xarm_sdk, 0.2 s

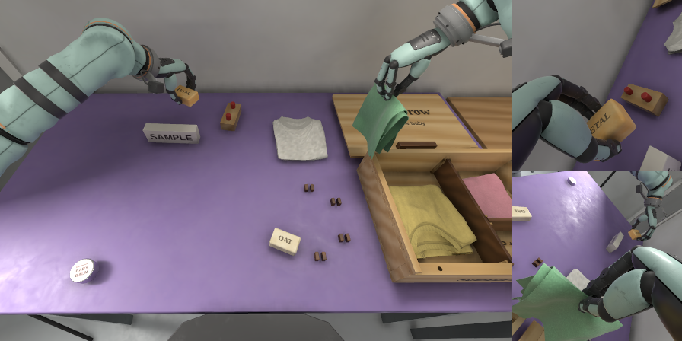R 547 -263 231, 0 1 -100, 1 100 1, 0, tips 13 29 105, 18 40 105, 6 42 106. L 649 174 158, 14 -6 -99, -85 50 -15, 33, tips 13 -15 104, 18 -61 105, 3 -61 105. Base. Head 0 45. Camera 153 0 515, 59 0 -81, 0 -100 0
right.set_servo_cartesian([547.5, -263.5, 230.7, 179.7, -0.1, 179.6])
right.set_gripper_position(0)
right.move_thumb(12.6, 29.2, 104.8)
right.move_index(18.0, 40.4, 105.0)
right.move_middle(6.3, 42.1, 105.8)
left.set_servo_cartesian([648.9, 174.4, 158.0, -171.4, 0.8, -120.4])
left.set_gripper_position(350)
left.move_thumb(12.8, -15.2, 104.4)
left.move_index(17.5, -60.7, 105.1)
left.move_middle(3.3, -61.3, 105.1)
base.move(0.0, 0.0, 0.0)
head.move(0.0, 45.0)

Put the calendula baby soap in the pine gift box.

right.set_servo_cartesian([547.4, -263.3, 230.8, 179.7, -0.1, 179.6])
right.move_thumb(16.4, 59.1, 90.8)
right.move_index(15.2, 23.7, 96.3)
right.move_middle(4.0, 31.2, 99.8)
left.set_servo_cartesian([612.8, 165.0, 163.4, -171.9, 0.5, -129.4])
left.set_gripper_position(192)
left.move_thumb(13.8, -32.9, 100.5)
left.move_index(17.1, -49.1, 102.3)
left.move_middle(3.1, -54.9, 103.2)
base.move(0.1, 0.0, 0.0)
head.move(0.1, 45.0)
